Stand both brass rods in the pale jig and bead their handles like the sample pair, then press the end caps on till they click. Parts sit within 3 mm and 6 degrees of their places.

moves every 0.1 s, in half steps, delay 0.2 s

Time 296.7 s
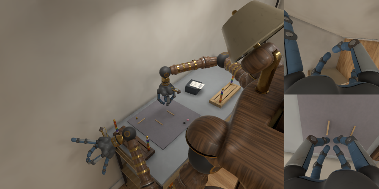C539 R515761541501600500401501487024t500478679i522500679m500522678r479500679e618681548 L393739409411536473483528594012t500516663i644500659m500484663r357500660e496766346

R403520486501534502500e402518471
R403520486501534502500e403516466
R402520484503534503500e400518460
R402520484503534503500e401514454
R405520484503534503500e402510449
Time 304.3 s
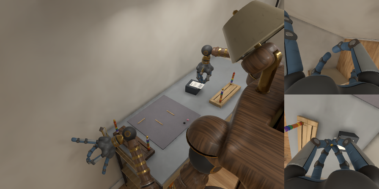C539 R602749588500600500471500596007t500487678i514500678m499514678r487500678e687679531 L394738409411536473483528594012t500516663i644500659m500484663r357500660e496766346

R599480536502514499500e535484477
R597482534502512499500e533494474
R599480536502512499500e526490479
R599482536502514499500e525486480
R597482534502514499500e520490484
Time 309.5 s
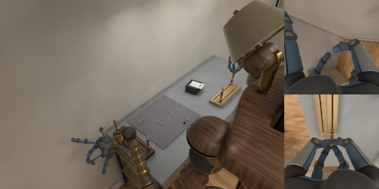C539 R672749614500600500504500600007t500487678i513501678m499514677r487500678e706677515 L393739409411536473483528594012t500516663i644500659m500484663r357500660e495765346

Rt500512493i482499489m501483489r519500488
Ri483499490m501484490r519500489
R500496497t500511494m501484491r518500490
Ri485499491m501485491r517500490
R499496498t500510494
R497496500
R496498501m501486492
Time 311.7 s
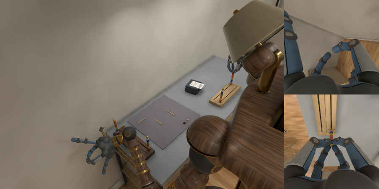C539 R671749616500600500504500600013t500484679i516501679m498517679r484500680e705676516 L394738409411536473483528594012t500516663i644500659m500484663r357500660e496765346

Rt500495500m501504500r495500499
hold
hold
Ri500499500
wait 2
R500480497t500494500i505500500m501506500r494500500
R500460497t500488500i511500500m501512500r489500500
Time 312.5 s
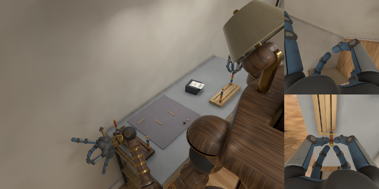C539 R671749616500600500504500600025t500478679i523500679m499522678r477500678e705676516 L394738409411536473483528594012t500516663i644500659m500484663r357500660e496765346

R501438494t500484500i516500500m500517500r484500500
R502422490m500513501e503462503
R508416475e516454487
R516418459e525460477
R524434437e540470457
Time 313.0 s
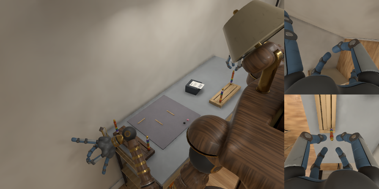C539 R671737615500600501504499600055t500462679i536500679m500537678r464500678e707670516 L394738409411536473483528594012t500516663i644500659m500484663r357500660e496766346

R531452424
R532462422
R527470429
R517480445e520550468
R511486463e502584490
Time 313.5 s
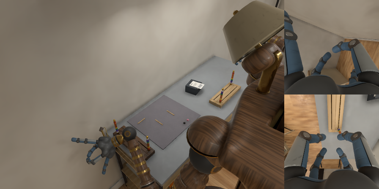C539 R678720599500600501504499600059t500461679i539500679m500539679r461500678e718662502 L394738409411536473483528594012t500516663i644500659m500484663r357500660e495766346

R506496482e494560502
Re495518504
hold
hold
hold
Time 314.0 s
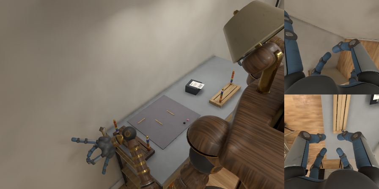C539 R681717591500600501504499600059t500461679i539500679m500539679r461500678e721673497 L394738409411536473483528594012t500516663i644500659m500484663r357500660e495766346

hold
R500498497
hold
hold
hold
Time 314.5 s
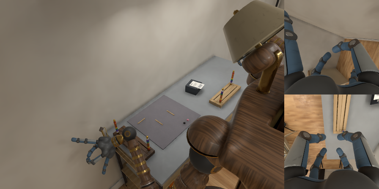C539 R681717591500600500504500600059t500461679i539500679m500539679r461500678e721673497 L394738409411536473483528594012t500516663i644500659m500484663r357500660e495766346

hold
hold
hold
hold
hold
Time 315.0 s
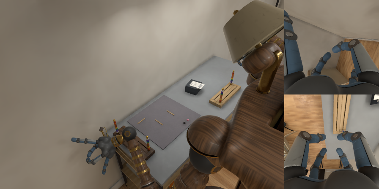C539 R681717591500600500504500600059t500461679i539500679m500539679r461500678e721673497 L394738409411536473483528594012t500516663i644500659m500484663r357500660e495765346

done
